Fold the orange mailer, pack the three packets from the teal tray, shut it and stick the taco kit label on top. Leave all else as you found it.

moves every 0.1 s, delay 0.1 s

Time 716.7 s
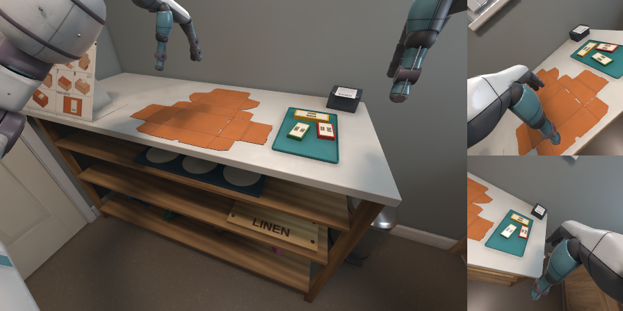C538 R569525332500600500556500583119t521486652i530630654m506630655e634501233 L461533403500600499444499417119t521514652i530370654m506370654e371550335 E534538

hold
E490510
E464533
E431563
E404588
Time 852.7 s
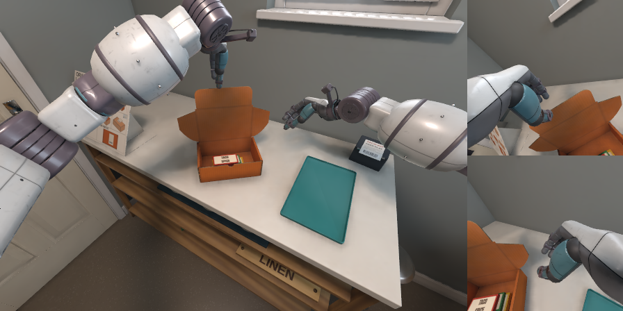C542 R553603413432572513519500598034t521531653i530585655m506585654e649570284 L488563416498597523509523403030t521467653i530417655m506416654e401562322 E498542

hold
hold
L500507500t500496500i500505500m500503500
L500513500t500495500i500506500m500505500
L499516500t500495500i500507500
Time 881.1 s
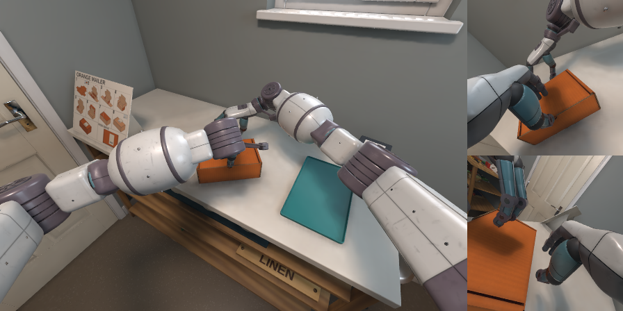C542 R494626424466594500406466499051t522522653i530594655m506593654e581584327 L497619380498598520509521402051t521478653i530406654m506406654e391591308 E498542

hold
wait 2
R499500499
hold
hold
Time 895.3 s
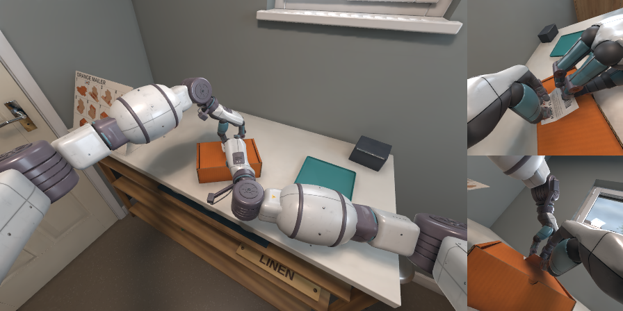C542 R500616386498559581492419558001t522547652i530568654m506568654e616610297 L498623405500600500405500469016t521461653i530424654m506424654e397576318 E498542

Rt500488500
Rt500490500m500505501 Lt503499500
Rt500493500
hold
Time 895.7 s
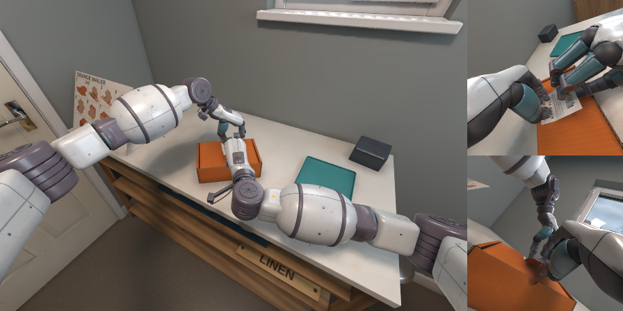C542 R500616386498559581492419558021t522535653i530577654m506577654e615610297 L498623405500600500405500469016t521461653i530424654m506424654e397576318 E498542

Rm500501500
Rt499500501
R500500501t499502501
R500499503499500500500t499503501
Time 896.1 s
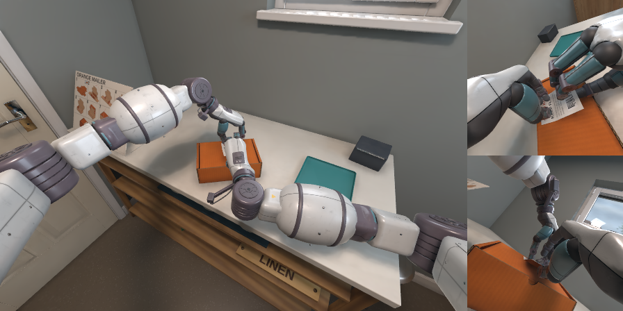C542 R500616386498558581492419558026t522531653i530577654m506578654e615610297 L498623405500600500405500469016t521461653i530424654m506424654e397576318 E498542

R501499505498500500500t499504500 Lt503498500
R501499506497500500500t499504500
R501499507496500499500
R501498507495500499500t499502500e501491507 Lt504498500i500499500
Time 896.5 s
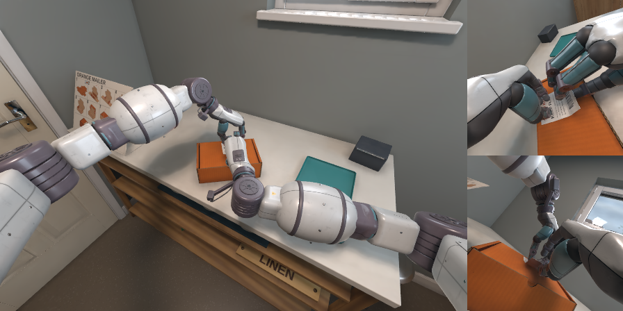C542 R500616387498561580492421560022t522535654i530577654m506578654e615609297 L498623405500600500405500469016t521461653i530424654m506424654e397576318 E498542

R501499507494500499500
R501500506492500499500
R500501506490500499500t498500499 Li499499501
R500502506487500498500
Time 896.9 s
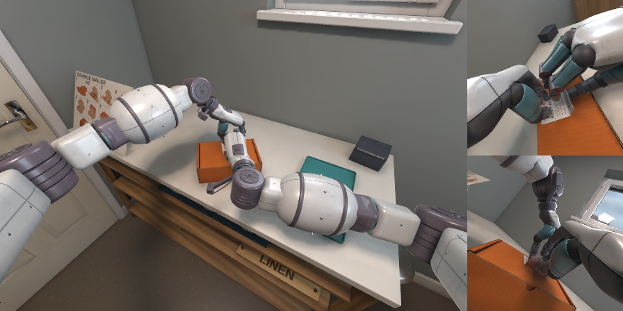C542 R500615389499568574491426567020t522537654i530577654m506578654e615606300 L498623405500600500405500469016t521460653i530423654m506424654e397576318 E498542

R500503505485500498500e498485512
R500502505484500498500t497498500
R500502504485500498500
R500502504487500498500 Li501498500
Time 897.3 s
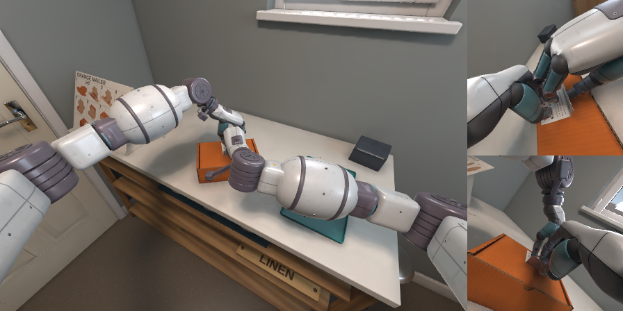C542 R500616390501581558489442581019t522538652i530577654m506578654e613601305 L498623405500600500405500469015t522460653i529425655m506424654e397576318 E498542

R501502502489500498500t498497501
R502502499492500499500
R502502494495500500500 Li500498501
R503501489497500500500e504497499 Lt501500501
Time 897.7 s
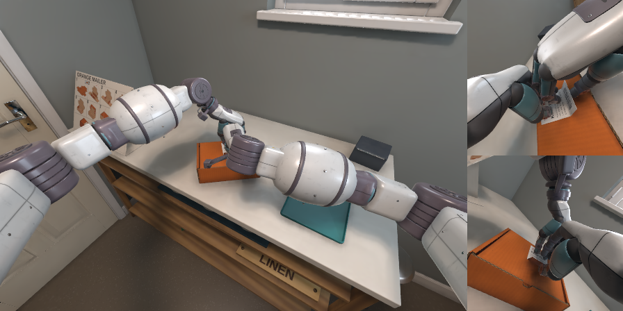C542 R500617389503590544488456589021t521536653i530577654m506578654e612598308 L498623405500600500405500469015t523459653i530424654m506424654e397576318 E498542

R502499486t499500500e505497499
R502500487t501502500
R501499488500500500500 Lt501500500
R502496488502500500500
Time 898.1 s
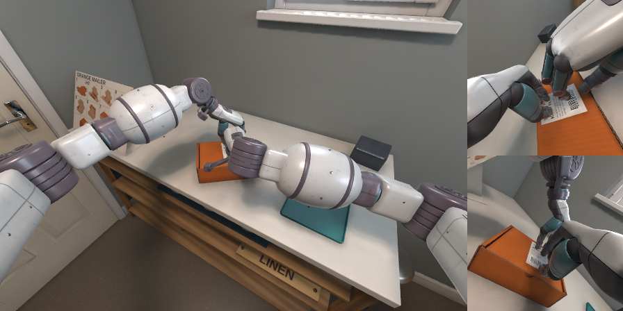C542 R501617383503591542488458590021t520536654i530577654m506578654e614597307 L498623405500600500405500469015t523459654i530424655m506424654e397576318 E498542

R502497490502500500500t501501500 Lt500501500
R501499496501500500500
Lt500501500i501498501
R500502503
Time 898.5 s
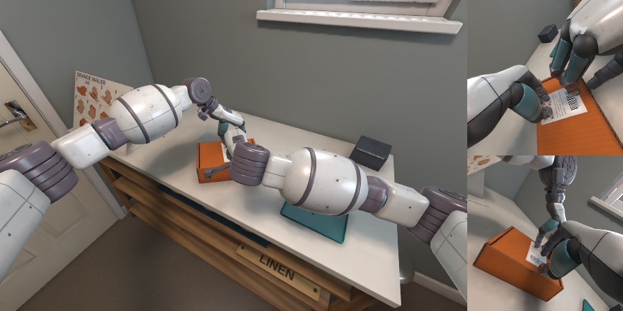C542 R501615379502589545488456589020t521538653i530577654m506578654e615598306 L498623405500600500405500469015t522460653i530424655m506424654e397576318 E498542

Li501497501
R506499501 L499511499t499504500i501493500m500497500
R515495499 L500511496t499509500i500489500m500493500
R522492498e521489490 L501510494t498512500i500486500m500493500
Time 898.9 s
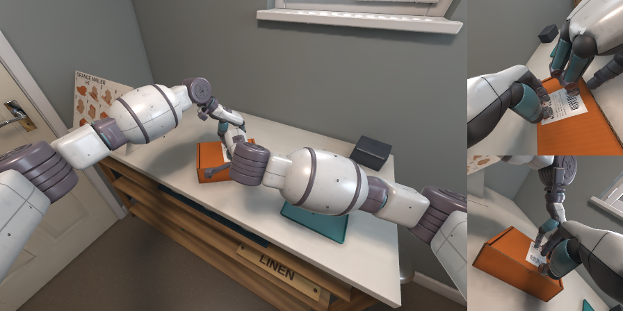C542 R502615379503590545488456589020t521538653i530577654m506578654e616597305 L498623405500600500405500469016t523460653i530424655m506423654e397576317 E498542

R525492498e523487489 L501509492t500514501i500487501m500493501
R526492499e524488488 L500508491t501513501m500494501
R526493500e524489486 L501509489t501509501i500493501
R528492501e524488485 L501509488t501502501i500495501m500498501
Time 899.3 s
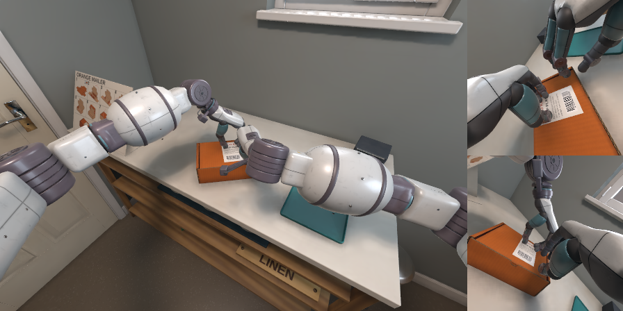C542 R512611378503589545487456589020t521538653i530577654m506578654e625593301 L499623402500600501405501469035t520470653i530413654m506416654e395576316 E498542

R530492502e525487483 L501509486t502493500i500502500m500502500e492501495
R530493503e525487482 L501509484t503487499i500506499m500504499
R531491504e525485481 L502509482t504486498i500509499m500504499
R533494505e525484480 L502509482
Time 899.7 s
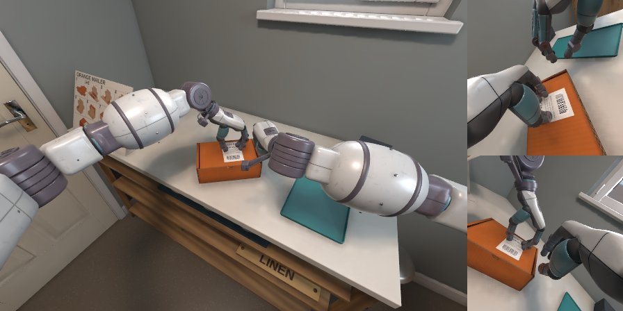C542 R525607378502589545487456589020t521538653i530577654m506578654e636587293 L499623397500600501405501469033t519467653i530412654m506416654e392576314 E498542

R535493506e525483478 L502509482t503495499
R536492507e524483477 L502509482t501501500
R536492508e523483477 L502508482t500504501i501498500m500499500
R538494509e522482476 L501507485t500506502i501497501m500498501
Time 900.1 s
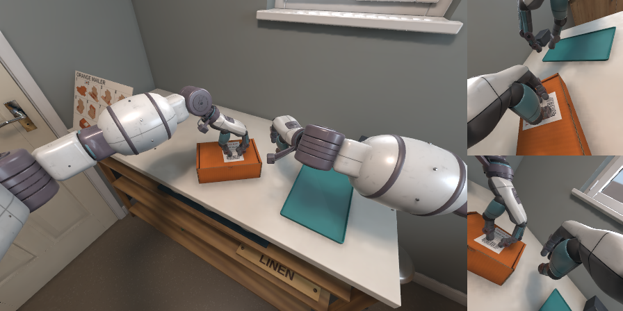C542 R540604380503589545487456589020t521538653i530577654m506578654e647580284 L501624389501600501405501469018t522458651i529420653m506419653e388577312 E498542

R539493510e521482476 L500505491t500506502i501496501
R531494509e516486481 L500499495t501507502i500497501
R515498505 L499491498
L498483500t500504501
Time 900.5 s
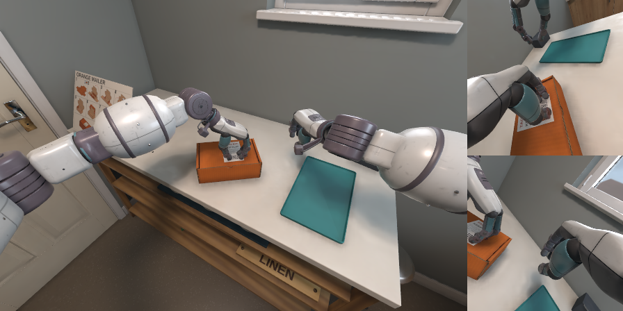C542 R555601384502590544487456589020t521538653i530577654m506578654e655573274 L501623385500600500405500469025t521462652i530417654m506418654e386577311 E498542

L495479500t500504500m500499500
R499501499 L484481497t500503500
L467482495
L446482493e462488476
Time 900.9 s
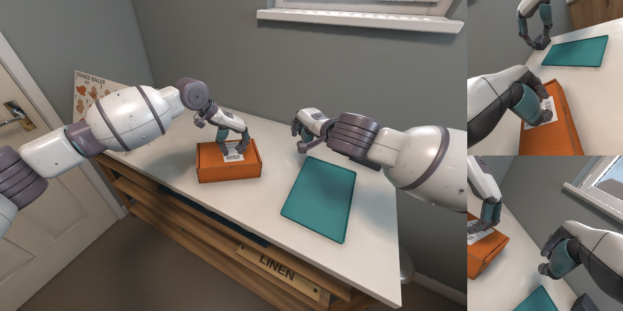C542 R556600384502590544487456589020t521538653i530577654m506578654e656572273 L498615384500600500405500469031t521467653i530416654m506417654e384574310 E498542

L427482491e452486466
L411483489e447487456
L399484486e446488448
L417487488e459489456
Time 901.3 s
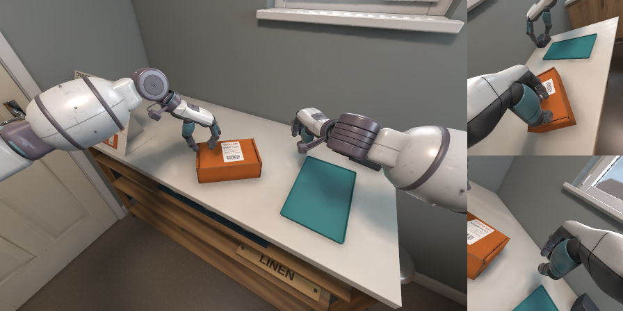C542 R556600384502590544487456589020t521538653i530577654m506578654e656572273 L468607380500600501405500469031t521468653i530416654m506416654e364568296 E498542

L460494494
L492500500
hold
hold
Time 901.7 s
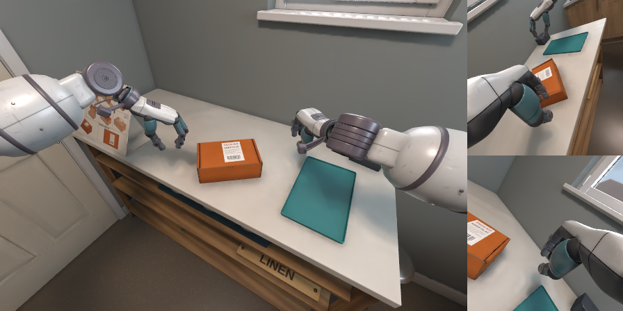C542 R556600384503589545487456589020t521538653i530577654m506578654e656572274 L447603378501600501405501469031t521468653i530416654m506416654e354566285 E498542

hold
hold
R498499499 L498501498
R498500499 L498501499
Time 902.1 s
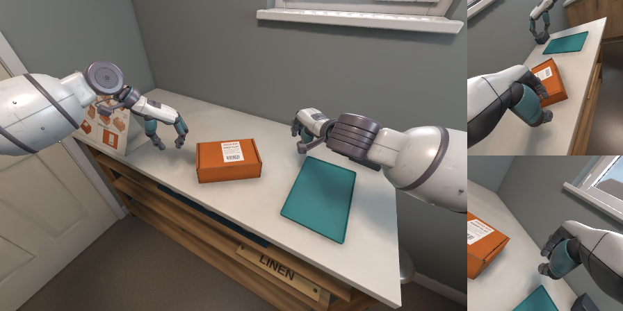C542 R556600384503590544487456589020t521538653i530577654m506578654e656572274 L447604378500600500405500469031t521468653i530416654m506416654e354565285 E498542

hold
hold
hold
hold
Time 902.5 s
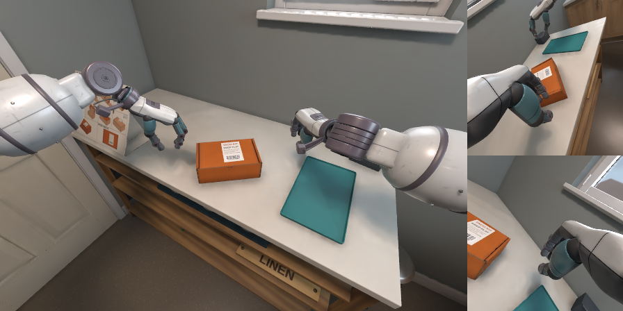C542 R556600384503590544487456589020t521538653i530577654m506578654e655572274 L446604377500600500405500469031t521468653i530416654m506416654e353565284 E498542

hold
hold
hold
hold
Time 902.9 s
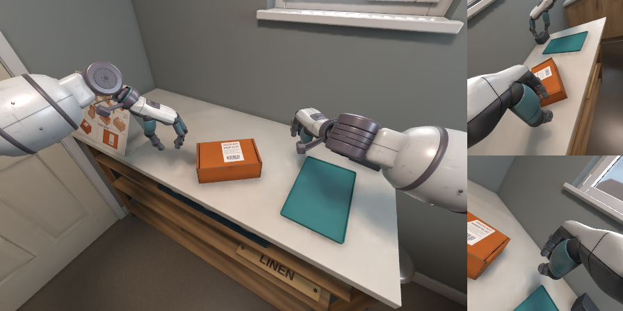C542 R556600384503590544487456589020t521538653i530577654m506578654e655572274 L446604377500600500405500469031t521468653i530416654m506416654e353565284 E498542

hold
hold
hold
hold
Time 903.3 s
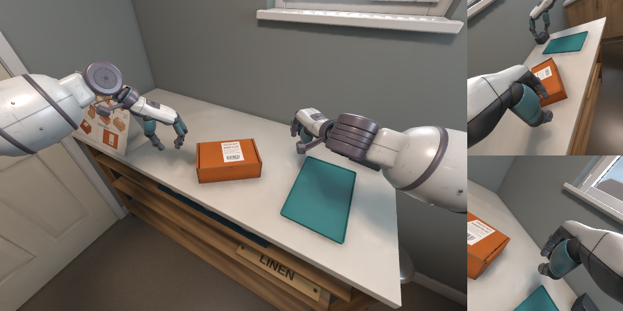C542 R556600384503590544487456589020t521538653i530577654m506578654e655572274 L446604377500600500405500469031t521468653i530416654m506416654e353565284 E498542

done
